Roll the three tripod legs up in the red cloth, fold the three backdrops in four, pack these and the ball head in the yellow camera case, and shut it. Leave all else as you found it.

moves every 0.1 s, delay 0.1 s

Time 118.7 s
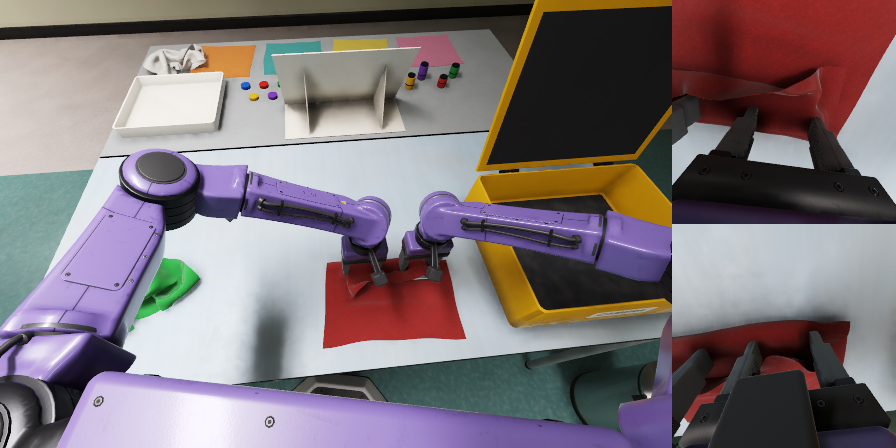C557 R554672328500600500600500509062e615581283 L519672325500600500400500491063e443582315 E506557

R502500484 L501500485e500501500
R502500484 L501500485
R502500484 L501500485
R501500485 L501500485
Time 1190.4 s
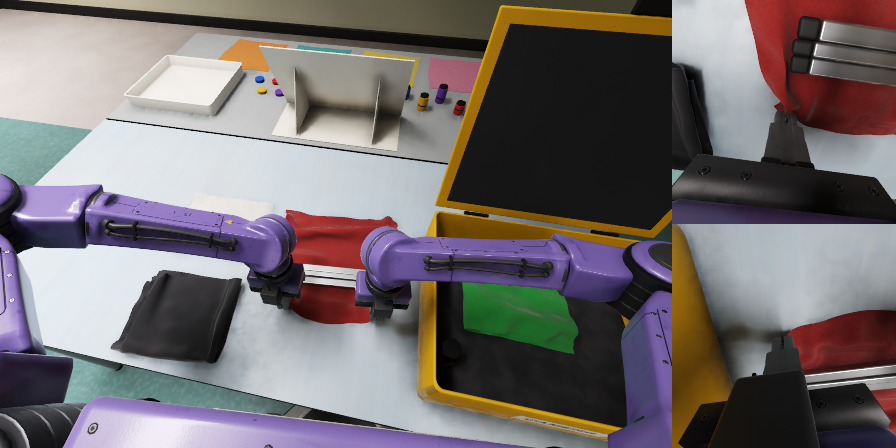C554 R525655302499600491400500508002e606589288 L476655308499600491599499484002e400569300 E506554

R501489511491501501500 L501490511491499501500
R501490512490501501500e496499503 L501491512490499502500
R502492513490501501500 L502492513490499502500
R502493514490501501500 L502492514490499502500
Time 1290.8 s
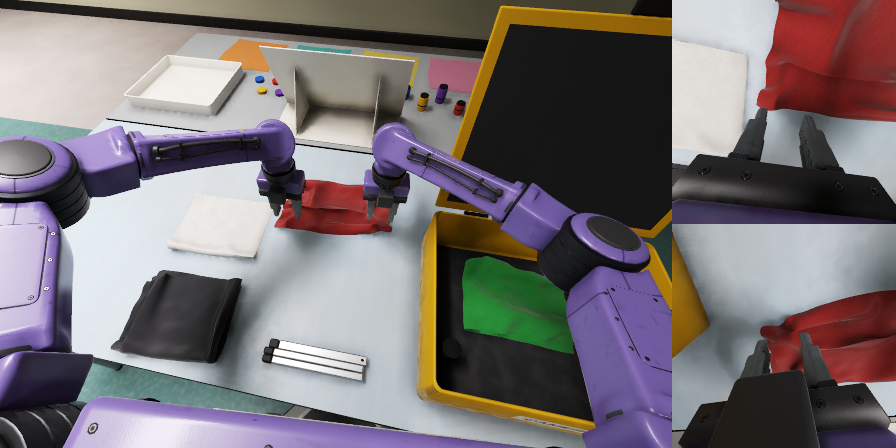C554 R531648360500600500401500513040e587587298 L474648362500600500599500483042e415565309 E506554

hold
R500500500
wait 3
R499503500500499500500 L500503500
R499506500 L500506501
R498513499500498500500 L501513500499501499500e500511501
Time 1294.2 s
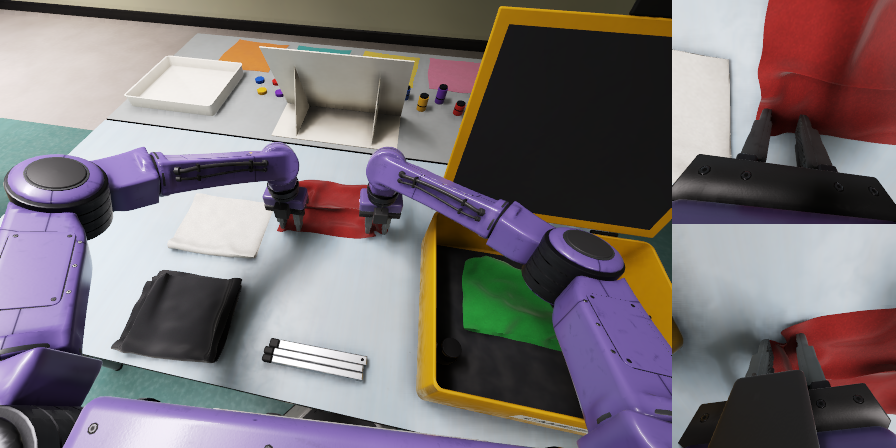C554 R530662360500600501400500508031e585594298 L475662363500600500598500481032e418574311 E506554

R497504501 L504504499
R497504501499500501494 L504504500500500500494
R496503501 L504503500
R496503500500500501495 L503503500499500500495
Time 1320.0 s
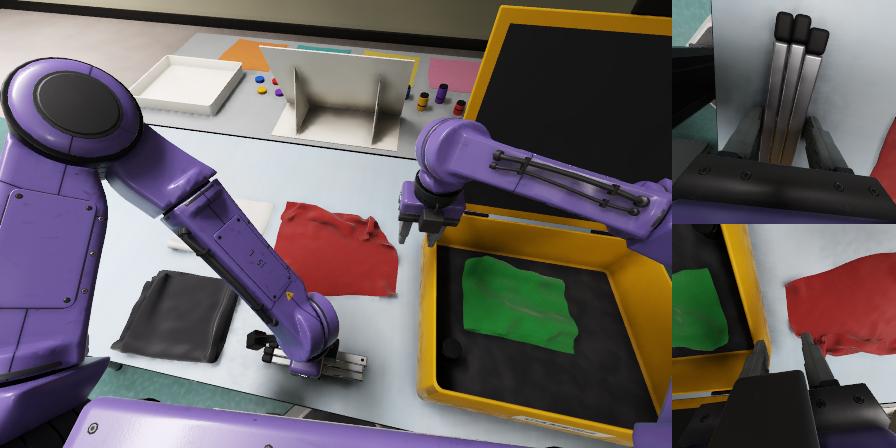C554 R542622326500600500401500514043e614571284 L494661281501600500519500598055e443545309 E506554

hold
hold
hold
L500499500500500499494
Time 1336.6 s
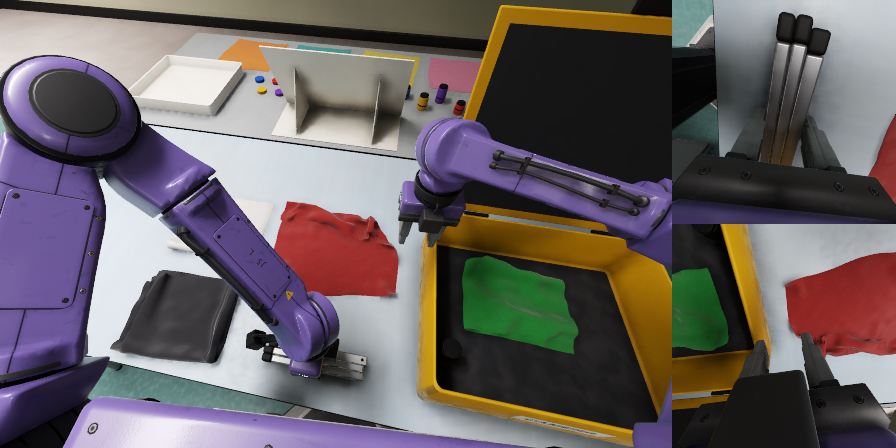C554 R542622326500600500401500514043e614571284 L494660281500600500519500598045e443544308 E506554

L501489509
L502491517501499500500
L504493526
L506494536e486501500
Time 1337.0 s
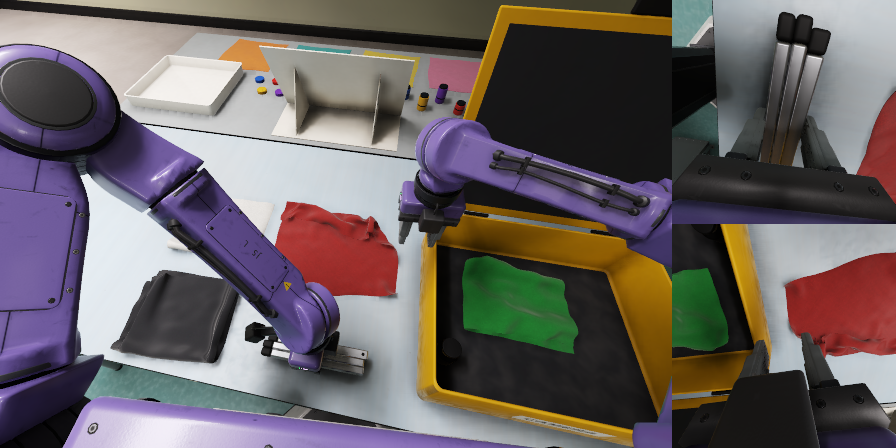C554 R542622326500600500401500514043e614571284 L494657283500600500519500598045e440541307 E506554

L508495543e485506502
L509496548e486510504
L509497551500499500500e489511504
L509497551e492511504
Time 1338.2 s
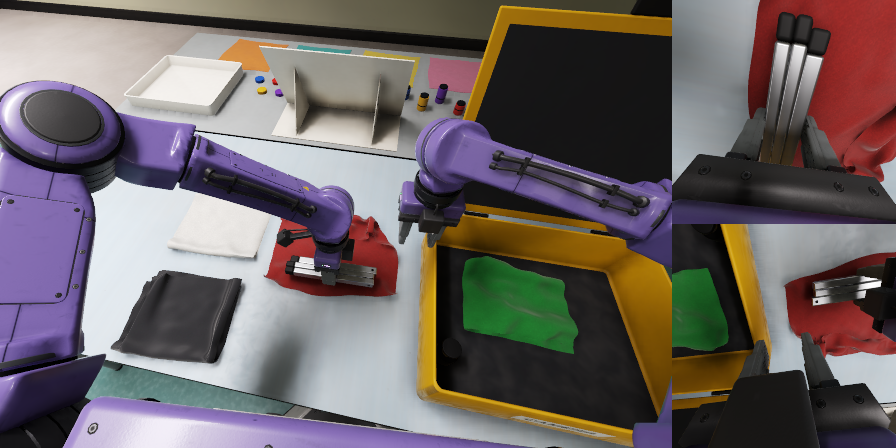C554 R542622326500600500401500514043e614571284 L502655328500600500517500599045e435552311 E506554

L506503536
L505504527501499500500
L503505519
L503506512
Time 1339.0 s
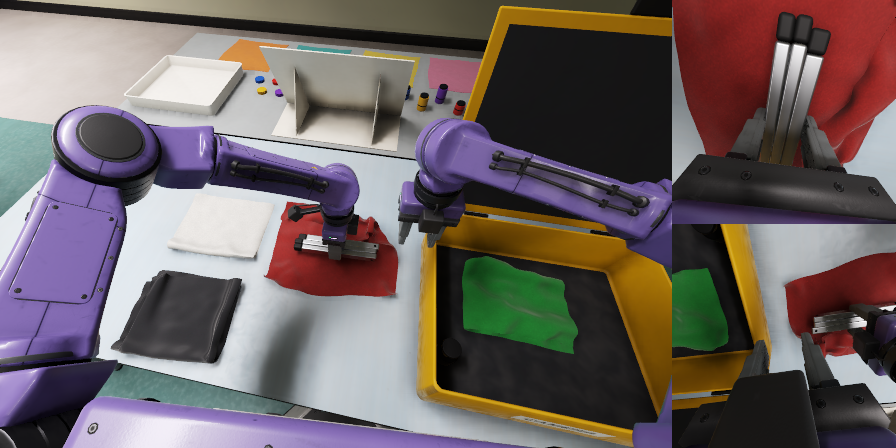C554 R542622326500600500401500514043e614571284 L504659344500600500516500599045e440559313 E506554

L500505501
hold
hold
hold
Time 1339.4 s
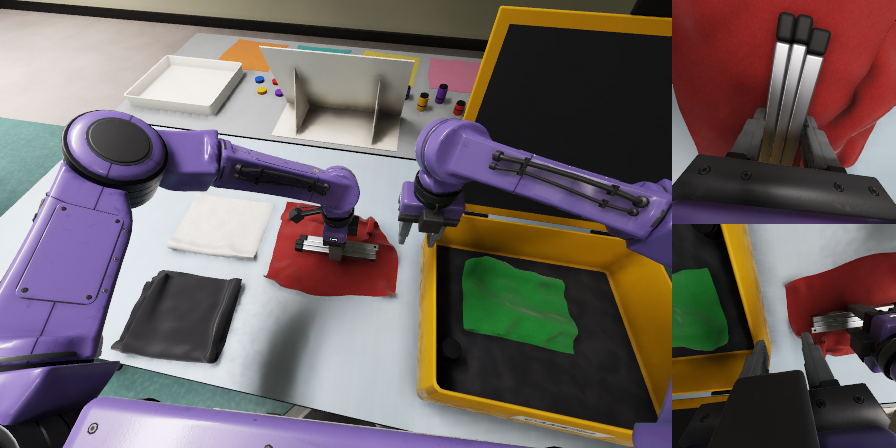C554 R542622326500600500401500514043e614571284 L505661344500600500516500599045e441561314 E506554

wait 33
L500500500
hold
L500501499
hold
hold
L500500500
hold
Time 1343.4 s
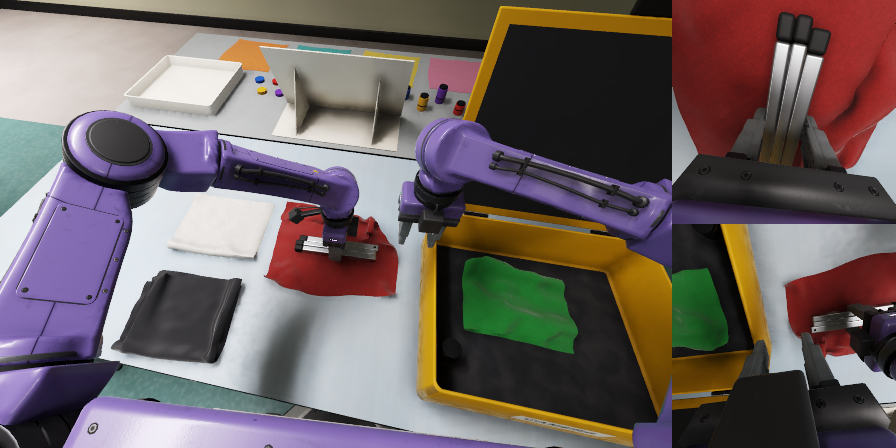C554 R542622326500600500401500514043e614571284 L505661344500600500516500599045e441561314 E506554

hold
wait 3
L500500500500500500511
hold
hold
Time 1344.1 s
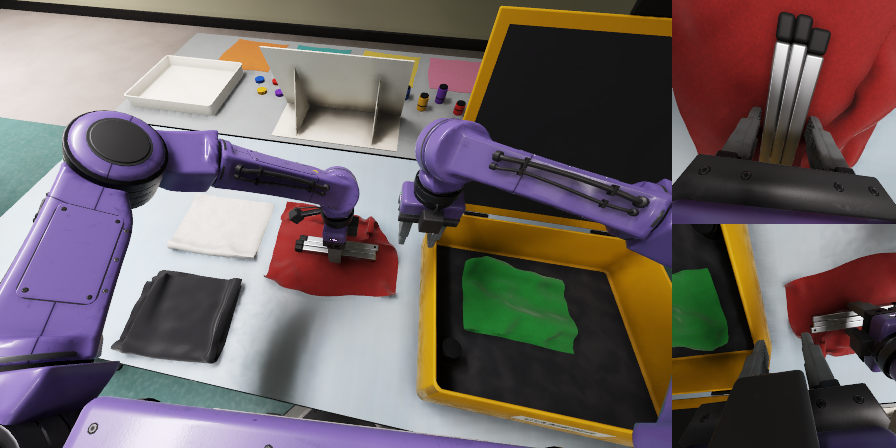C554 R542622326500600500401500514043e614571284 L505661344500600500516500599056e441561314 E506554

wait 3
R499501499 L500497500
R499502499500499500500 L500494500
R498504497 L500487499500501500500
R497505496 L500481499
R496507494500499499500 L500477499499502500500
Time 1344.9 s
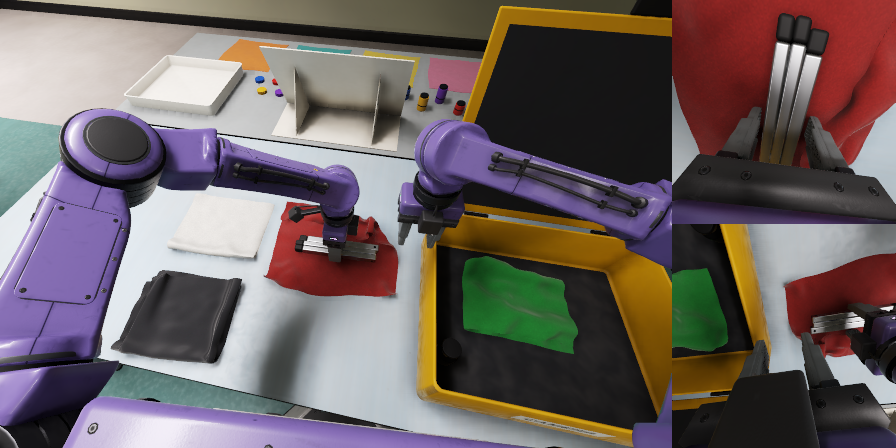C554 R542623326500600500401500513043e614572284 L505660344500600500516500599056e440560314 E506554

R495508494500498499500 L499476499499504500497e491490497
R494509494 L497478498499510500500
R494509494500498500500 L494481497500516500500
R494509495 L491484495500521500500
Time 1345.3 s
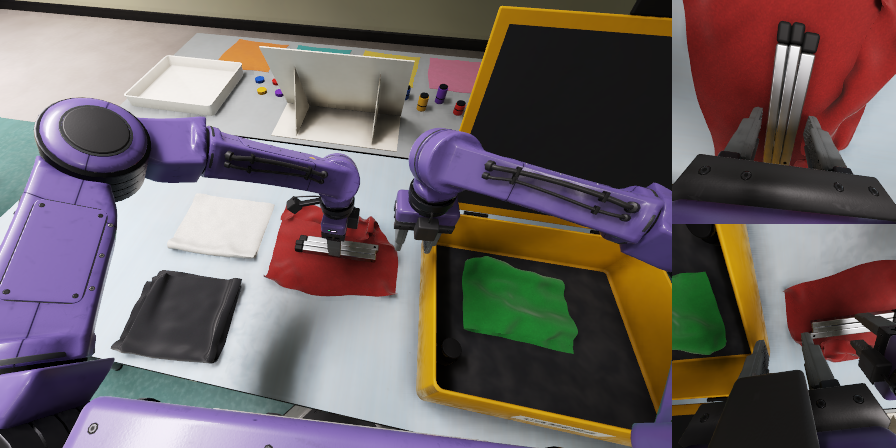C554 R541625324500600500401500512043e614573284 L505653344500600500519500598053e438556313 E506554

R494508495500499500497 L488486493500523500500
R494508495500499500497 L484487491500524500500
R493508496 L481487490500524500497e474496494
R493508496 L479488488500524500500e471497493
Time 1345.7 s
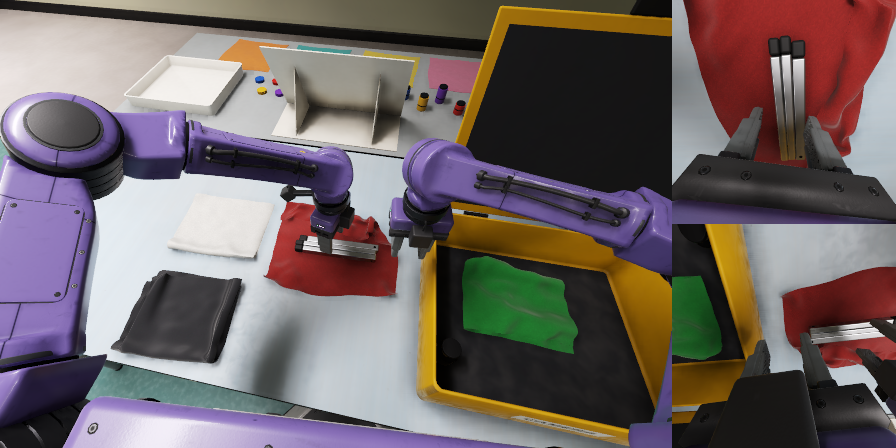C554 R538628323501600500401501510040e613574285 L501647342500600500544500590053e432554311 E506554

R494508496500499500500 L478489487500524500497e471500493
R494508496 L477491487500524500500
R494509496 L478492487500524500500
R494509496500499500500 L478494488500524500500
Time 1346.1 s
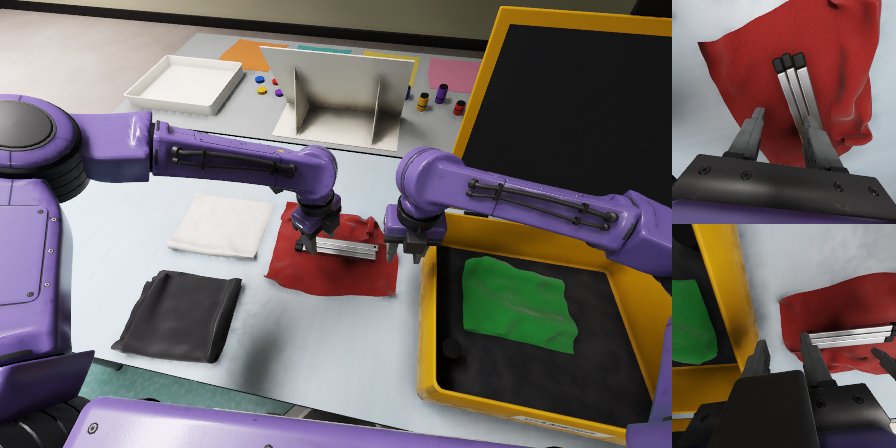C554 R536631321501600500400501509040e612575286 L494643338501600500566499575048e423554309 E506554

R494510496 L479495488500523500500
R494510496500499500500e497509502 L481497489499523500500
R494510496 L483499489500523501496
R495510496500499501500 L485501490500524501500
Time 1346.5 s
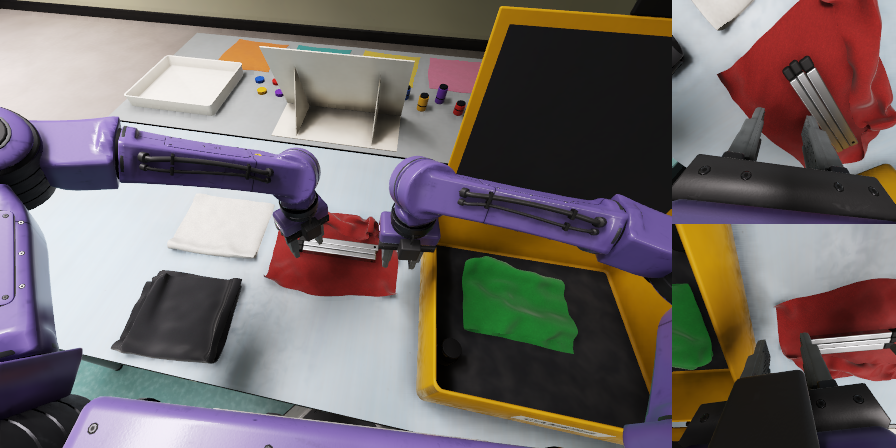C554 R534634320501600500400501508040e611577287 L487642334501600500584499555048e415554306 E506554

R495511496 L486502490500524501500e484508494
R495511496500499500500 L486502490500524500500e482510493
R494512496500499500500 L486502490500524500500
R494512497 L487503490500524500500
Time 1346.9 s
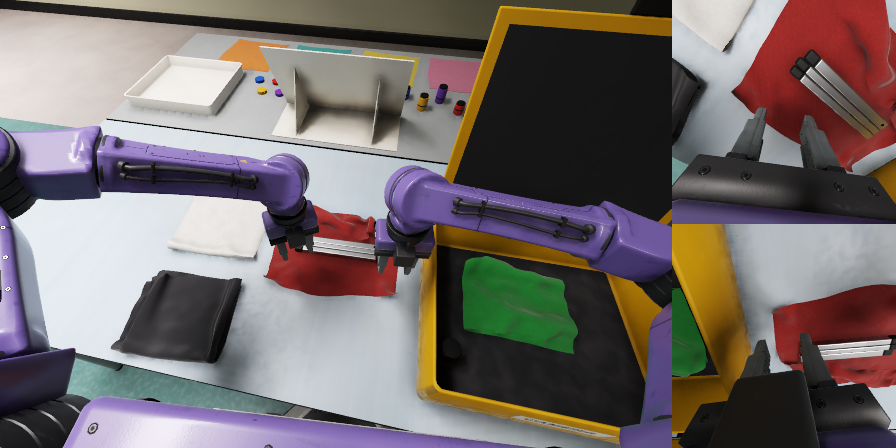C554 R533637319500600500400500507040e610579287 L482642331500600500595500530044e409556304 E506554

R494513497500499500500 L487505491500524500497
R495513497 L488506491500524500500
R495513496500499500500 L488507491500524500500
R495513496 L488508491500524500500e486511493
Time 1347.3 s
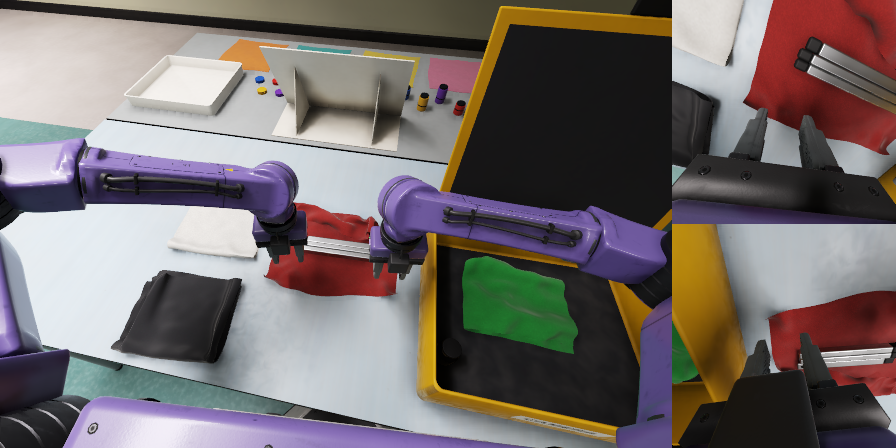C554 R531641318500600500400500506040e609581288 L478643328501600500600499507041e404558301 E506554

R495513496500498500497 L489509491500523500500e488513494
R495513497 L490510492500522500500
R496512497 L492509493500519500497
R497509498 L494507494500515500500
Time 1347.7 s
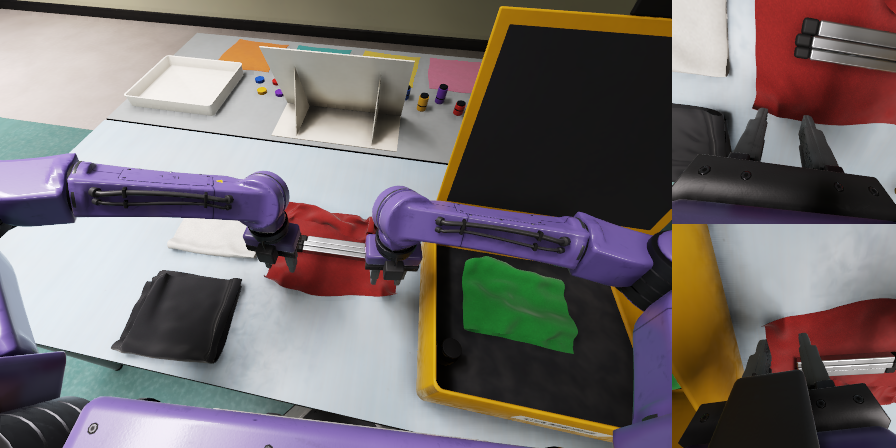C554 R529646317501600500400501505037e608584289 L474646325501600500597499477041e400562299 E506554

R498506498 L496505496500510500500
L498503498
hold
hold
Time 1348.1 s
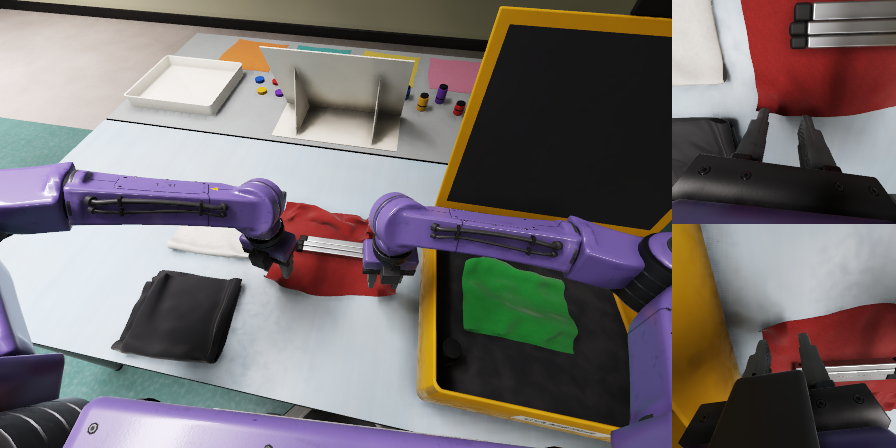C554 R528648316500600500400500504037e607585289 L473648324501600500593499463038e398563298 E506554

R500500500
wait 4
R500502500 L500502499
R500505500500501500500e500506499 L499505499
R500511499500502500500e500510498 L499511497
R500516498501503500500 L498516497500499501500
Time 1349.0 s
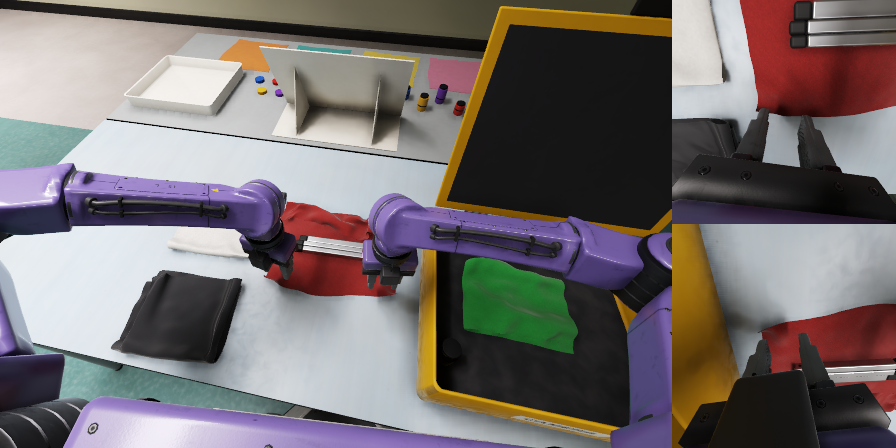C554 R528649316500600500400500505037e607585289 L473649323501600500593499463038e398564298 E506554

R500520498501504500500 L498520497
R500521498501504501500 L498521497
R500519498 L499519498
R500517499 L499517498
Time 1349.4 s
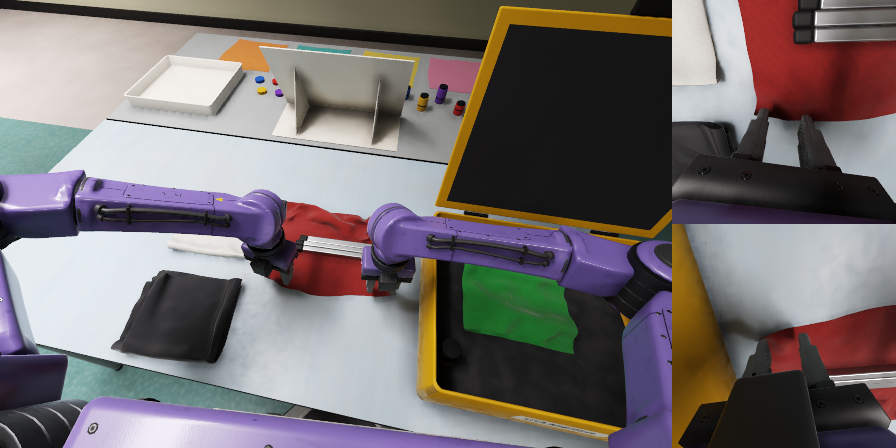C554 R528655315500600500400500509037e607589288 L472655323500600500593500464038e399566299 E506554

R500513499 L499513499
R500510499 L499510499
R500507500 L500507500
hold
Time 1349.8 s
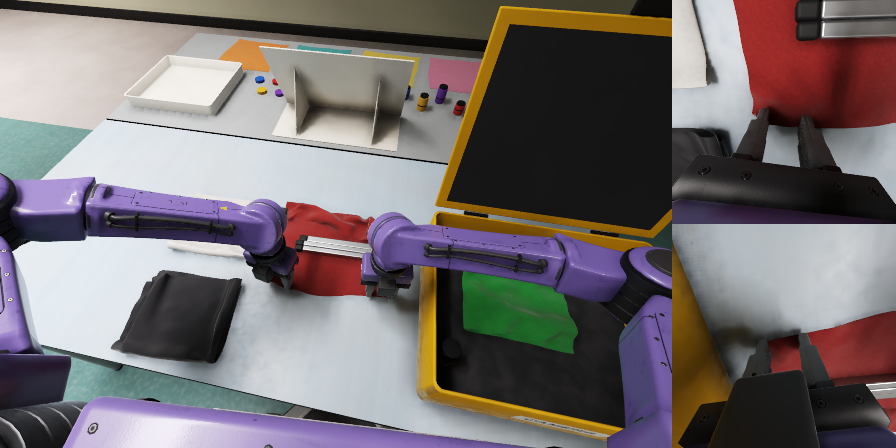C554 R528659315500600501400500510037e607591287 L472659322500600500593500464038e400568300 E506554

hold
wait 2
R500501499 L500500500
R500502500 L500502500
R500503500 L500503500
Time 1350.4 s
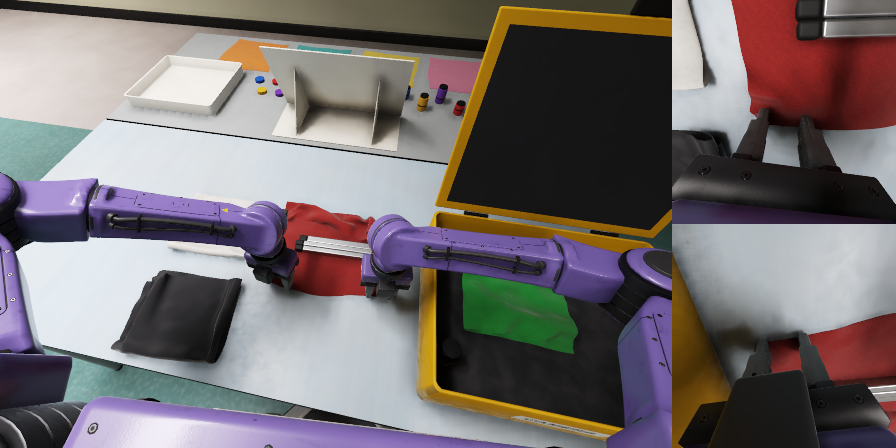C554 R528660315500600501400499510037e607592287 L472660322500600500593500464038e400568300 E506554

R500503500 L500504500
R500504500 L500503500
R500504500 L500503499
R500504500500500500496 L500503499500500500496
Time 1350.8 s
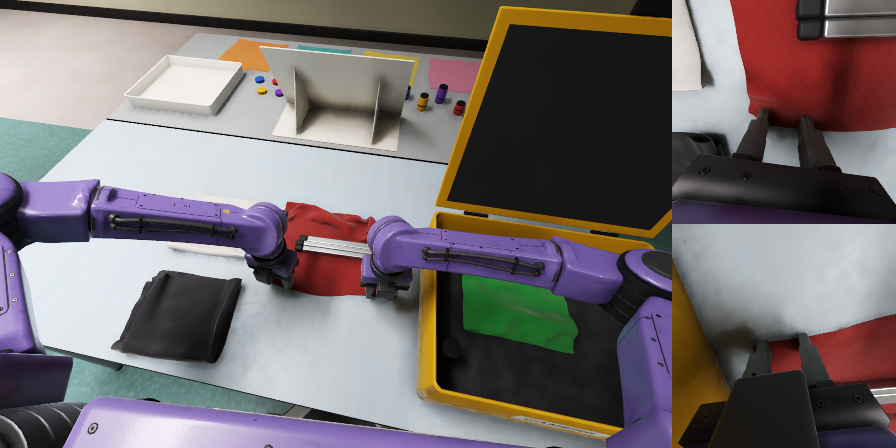C554 R528662315500600501400500510037e606592287 L472662322500600500593500464038e400569301 E506554

R499504500 L501504499
R498504500499500500496 L502504499499500500490
R497503500 L502504499
R497503500499500500495 L502504499499500500496
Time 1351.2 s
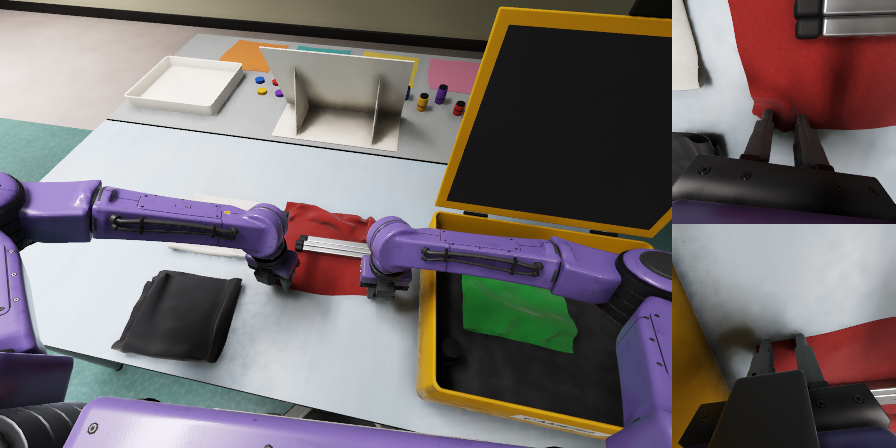C554 R528662316500600501400500510029e606592288 L472662322500600500593500464028e400569301 E506554

R497503500 L503503499
R497503500500500500494 L503503499500500500495
R497503501 L503503499
R497503501500500500496 L503503499500500500496
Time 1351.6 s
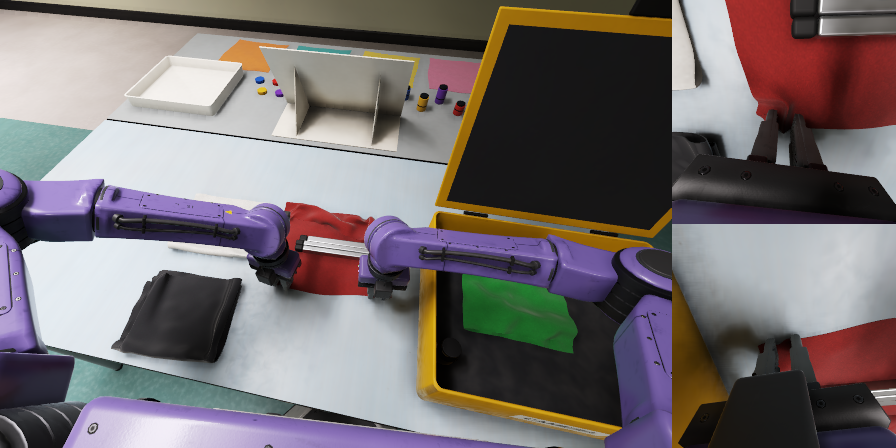C554 R527662315500600500400500510019e605592288 L473662322500600500593500464019e401569302 E506554

R497503501
R497503501500500500495 L502503498499500500495
R497503501 L503503498
R497503501500500500497 L503503498499500500497
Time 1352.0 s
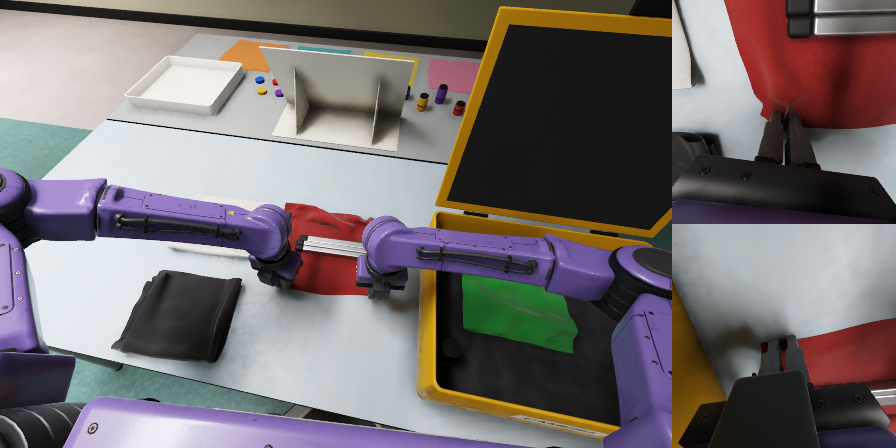C554 R526662316500600501400500509010e604592289 L474662322500600501593500464010e402569302 E506554

R496503500
R497503500499500500495 L502503499500500500495
R497503500 L503503499
R497503500
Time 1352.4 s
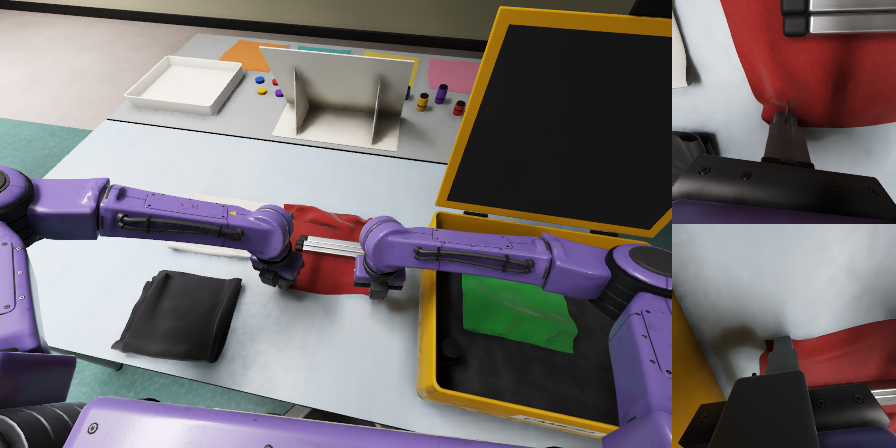C554 R525662316500600501400500509000e603592290 L475662321500600500593500464002e402569303 E506554

hold
hold
hold
hold
hold
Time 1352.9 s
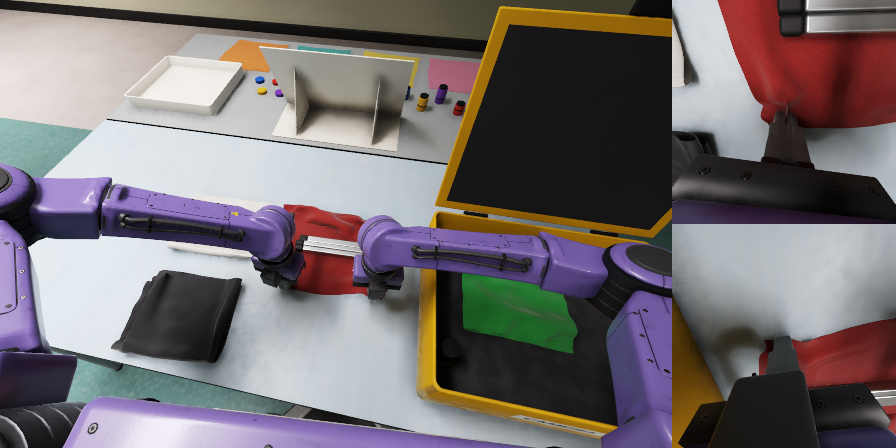C554 R524662316500600500400500510000e603592290 L475662321500600501593500464002e403568303 E506554

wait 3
R500502501
R500500501 L500502499
R500498501
R500495500 L500501500
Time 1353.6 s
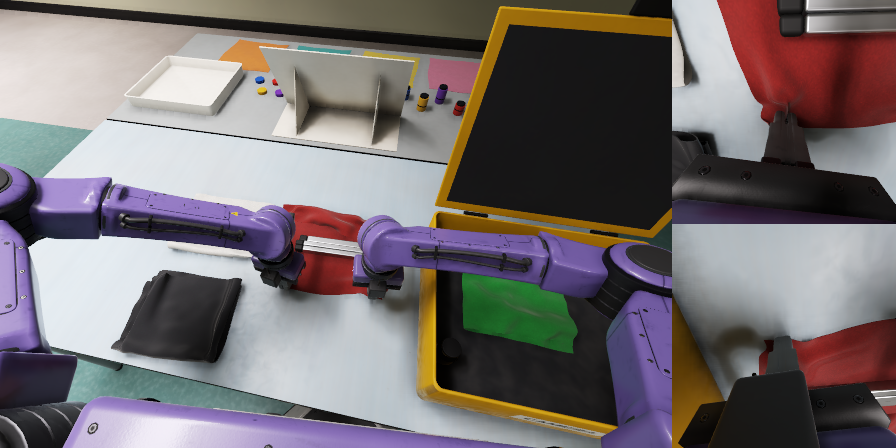C554 R524662316500600500400500509000e603592290 L475662321500600501593500464002e403568303 E506554

R500493500
R500491500 L500500500
R500493500
R500495500
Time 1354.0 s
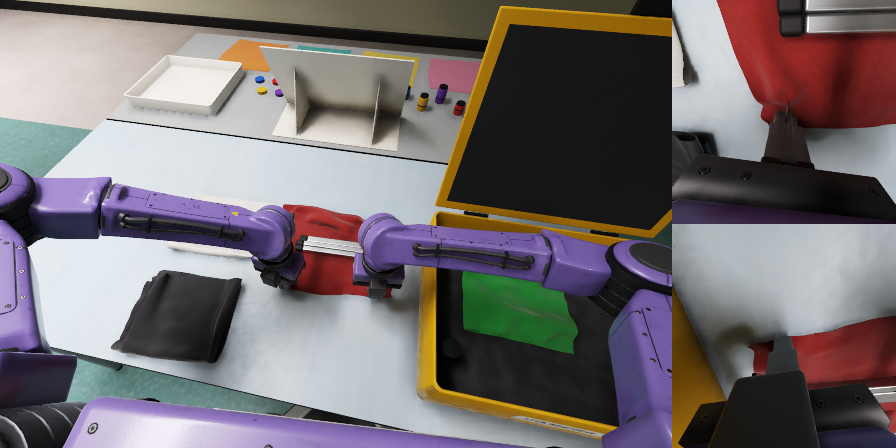C554 R524660315500600500400500509000e603591290 L475662321500600500593500464002e403568303 E506554

hold
hold
hold
hold
R500500500500500500510
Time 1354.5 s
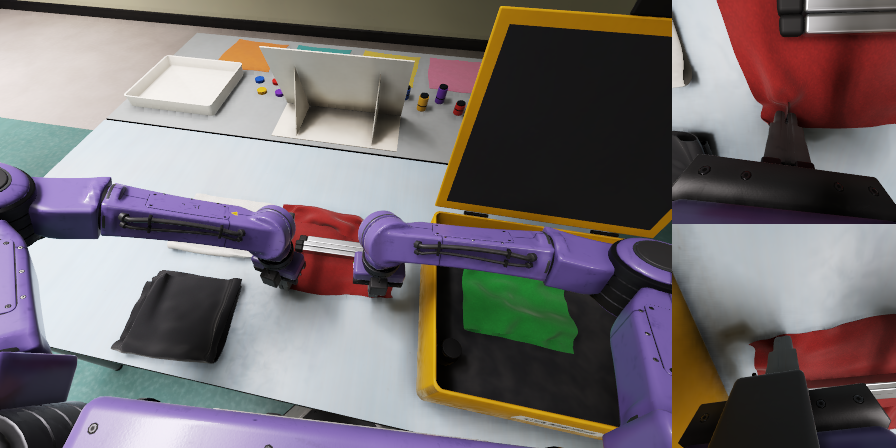C554 R524658315500600500400500509000e603590290 L475662321500600500593500464002e403568303 E506554

R501500500500500500507
hold
hold
R501499500500500500509
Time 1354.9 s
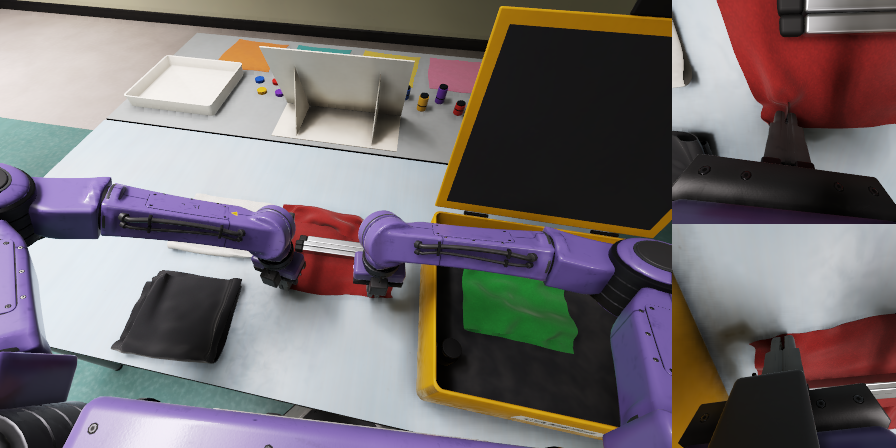C554 R525658315500600500400500509004e603590290 L475662321500600500593500464002e403568303 E506554

hold
R502499500500501500512
R503499500
R504499500500501500513
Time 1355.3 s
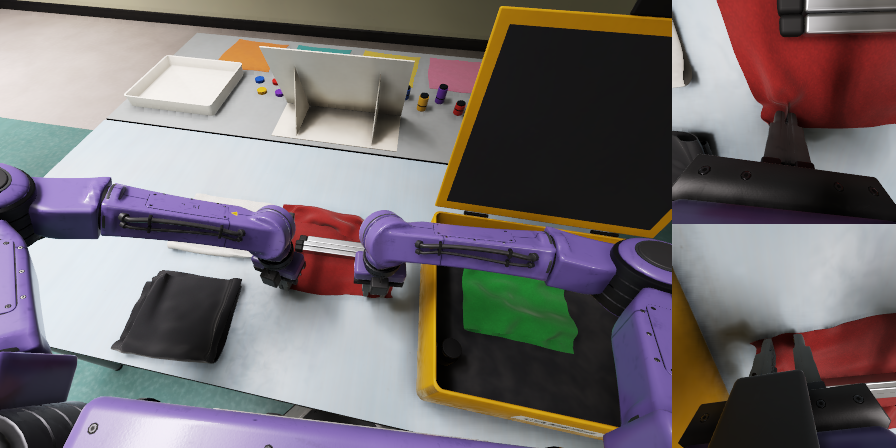C554 R525658315500600500400500510026e604590290 L475662321500600500593500464002e403568303 E506554

hold
R502500500500500500505
R502501500
R502503500
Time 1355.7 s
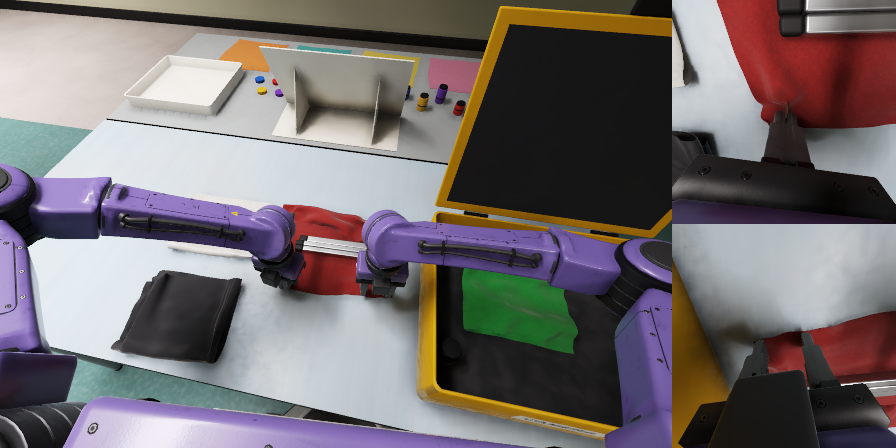C554 R526658315500600500401500510044e605589289 L475662321500600500593500464002e403568303 E506554

R501506499
R501507499
R500506500
R500504500
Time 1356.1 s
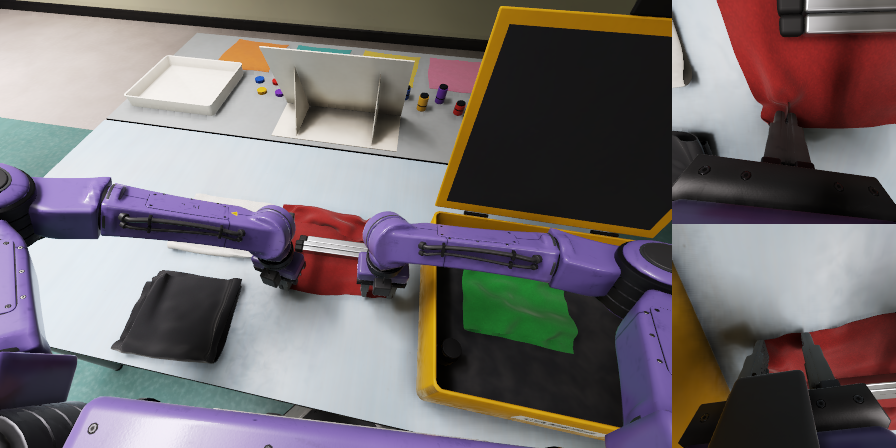C554 R526659315500600500401500510044e605590289 L475662321500600500593500464002e403568303 E506554

hold
hold
hold
hold
R500502500
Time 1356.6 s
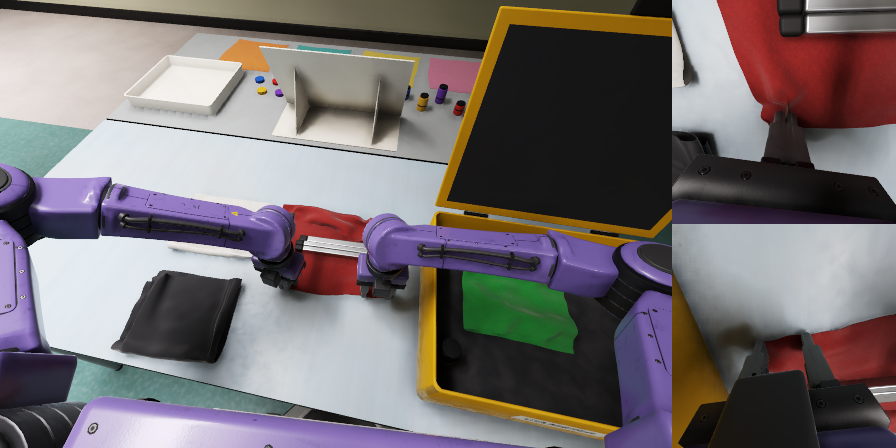C554 R526660315500600500401500510044e605590289 L475662321500600500593500464002e403568303 E506554

R500503500
R500504500
R500504500
R500504500
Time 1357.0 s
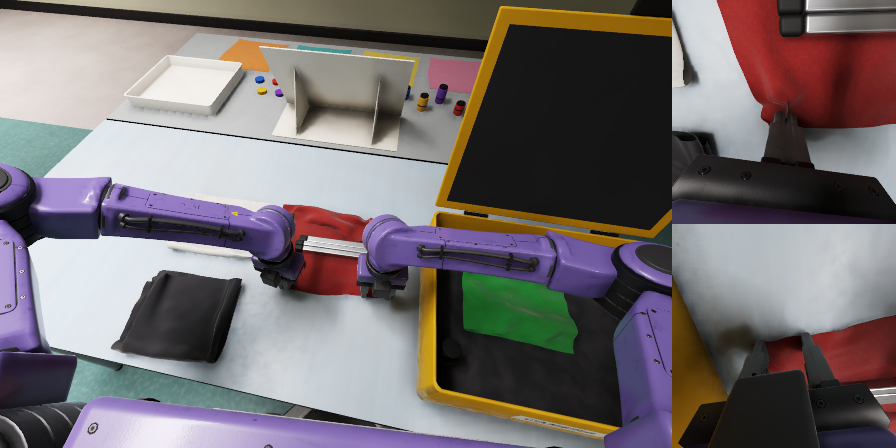C554 R526661315500600500401500510044e605591289 L475662321500600500593500464002e403568303 E506554

R500504500500500500496
R500505500
R499504500500500500495 L500500500
R498504500
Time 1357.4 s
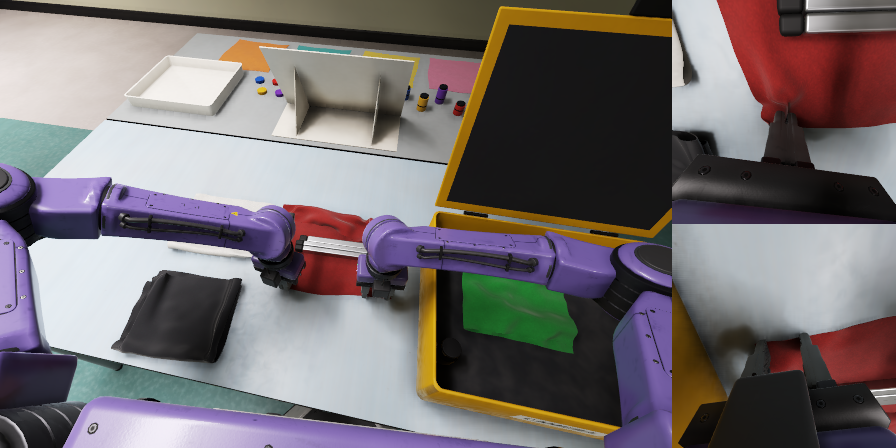C554 R526662316500600500401500510035e604591289 L475662321500600500593500464002e403568303 E506554

R498503500500500500495
R497503500
R497503500500500500495
R497503500
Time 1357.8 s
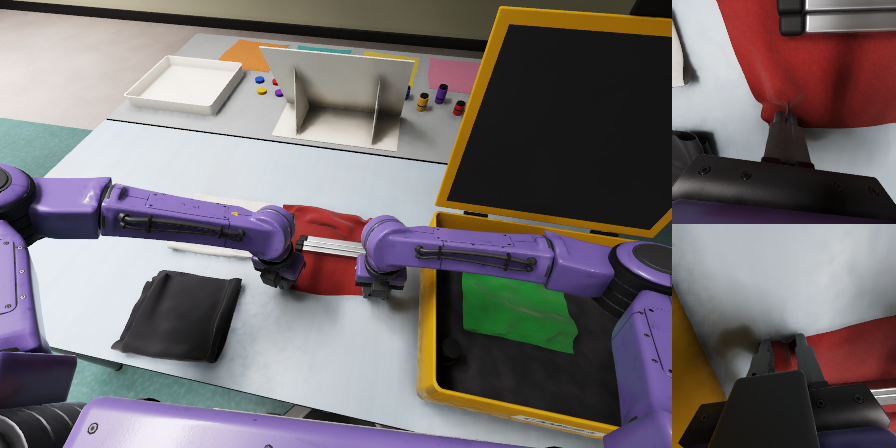C554 R526662316500600500401500510025e604591290 L475662321500600500593500464002e403568303 E506554

R497503500500500500495
R497503500
R497503500500500500495
hold
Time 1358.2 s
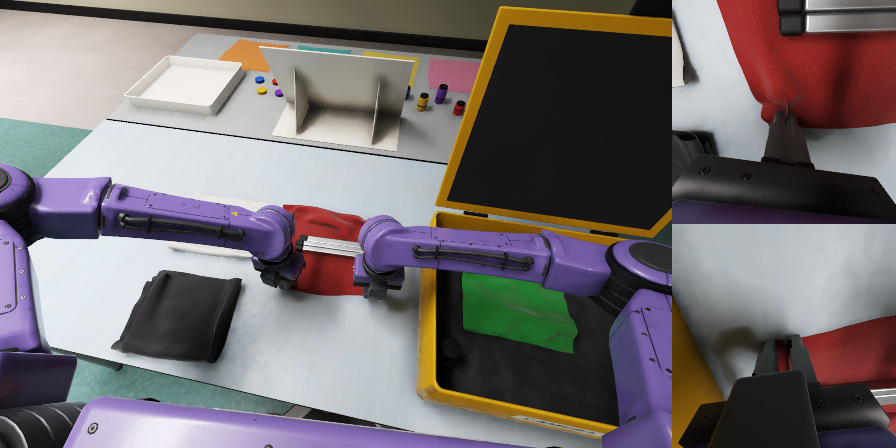C554 R525662316500600501401500510015e603591290 L475662321500600500593500464002e403568303 E506554

R498503500500500500495
R497503500
R497503500500500500497
R497503500
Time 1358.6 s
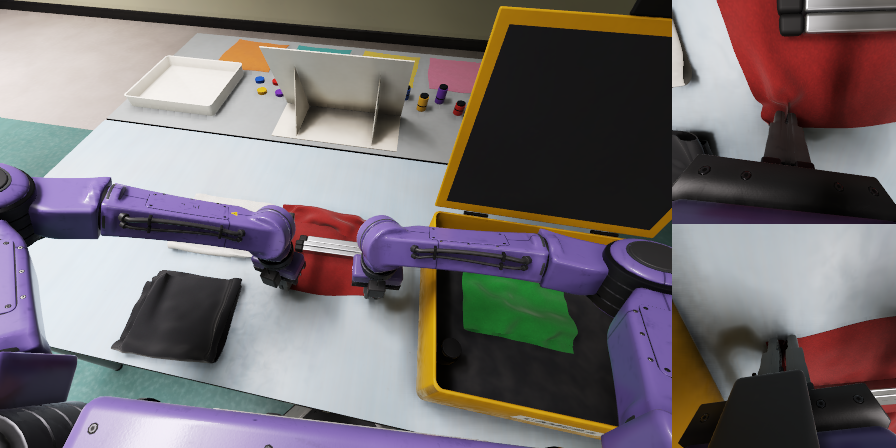C554 R524662316500600501401500510006e603591290 L475662321500600500593500464002e403568303 E506554

R498503500500500500495
R497503500
hold
hold
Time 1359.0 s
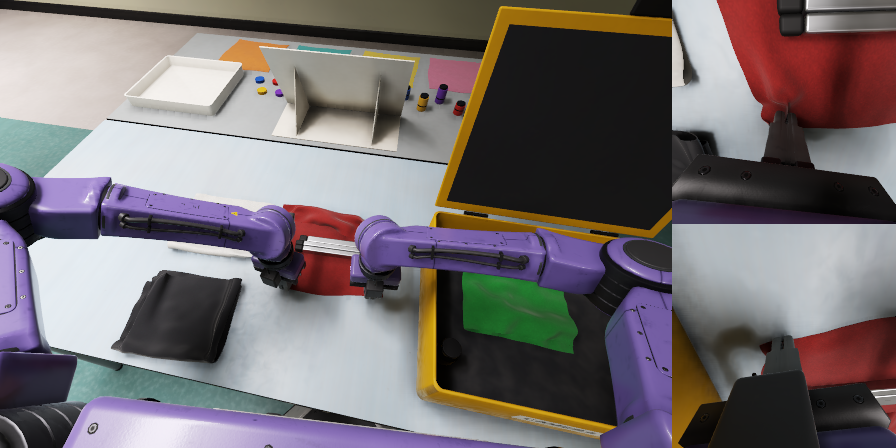C554 R523662316500600501401500510002e602591291 L475662321500600500593500464002e403568303 E506554

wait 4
R499502500 L500500500
L500499499499499500500
R498500498499500500500 L499498498499498500500
R498499496 L498496497500497500500
R498498494 L498496495500496500500
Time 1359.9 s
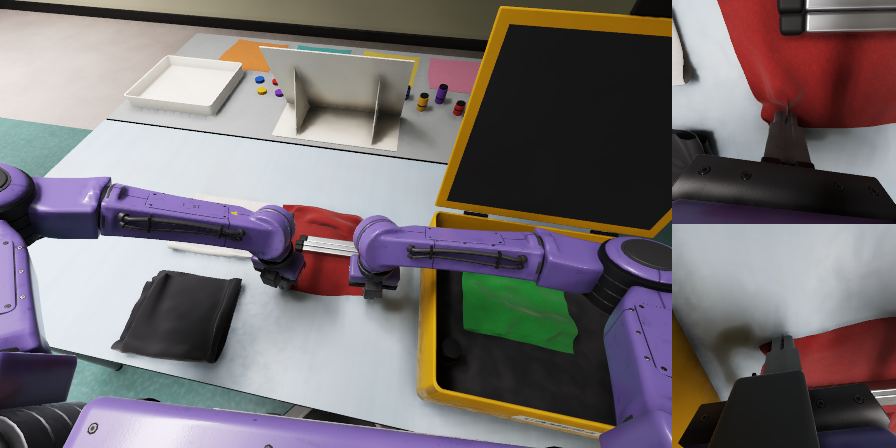C554 R523662316500600501401500510002e601591291 L475661321500600500594500465002e403568303 E506554

R497497492 L497497493500496500500
R496498490 L497498491500496500500
R495498489500501500500 L496499490500497500500
R495499487 L495500489500497500500
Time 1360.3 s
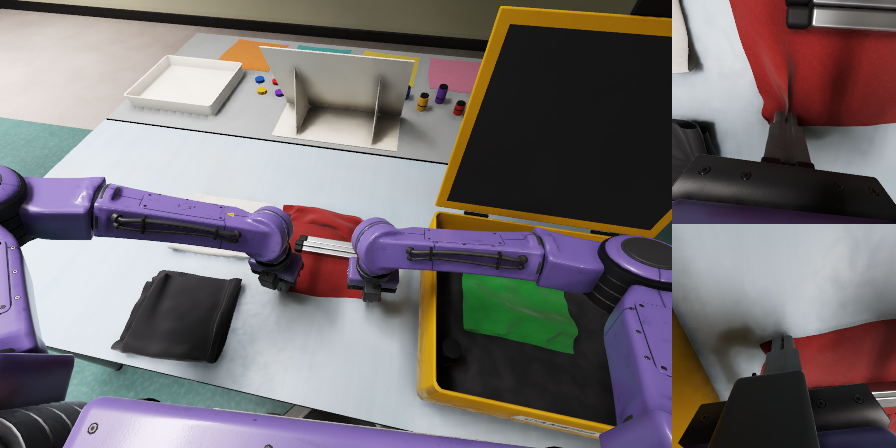C554 R522661313500600500401500510002e601590291 L474660319500600500595500469002e401567302 E506554

R495499486 L495500488500497500500
R494500484499501500500e498502501 L494500487500496500500
R493500483e497503501 L494499485
R493500482e496504501 L493499484499497501500
